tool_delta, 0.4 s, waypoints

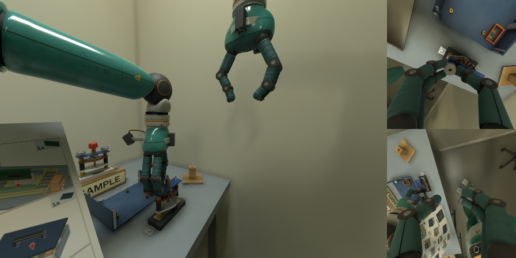R 104 -44 270, -1 100 0, 77 0 -63, 39, tips 0 -29 146, 12 28 146, -12 28 147. L -89 175 310, -1 100 0, 8 0 100, 16, tips 0 16 145, 12 -17 146, -12 -17 146. Base. Camera 277, 0 11 99, 100 0 0

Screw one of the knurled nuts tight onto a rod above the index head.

R500500500t500500500i500500500m500499500 L500500500500500456506t500504500i500496500m500496500 B500500500
